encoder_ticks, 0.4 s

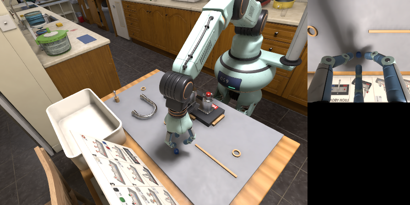R joints -12 54 61 -1 61 -48, 634 133 940, -1 0 -100, 50 87 0, 32, tips 0 -24 146, 21 12 147, -21 12 146. Torso joints 314. Base. Camera 896 406 1472, -41 -63 -66, -77 62 -12
1916,2658,2741,2038,2744,1499,32,0,-24,146,21,12,147,-21,12,146,314,0,0,2048

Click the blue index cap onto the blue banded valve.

1916,2717,2681,2038,2737,1504,32,0,-23,146,21,13,146,-21,12,146,314,0,0,2048
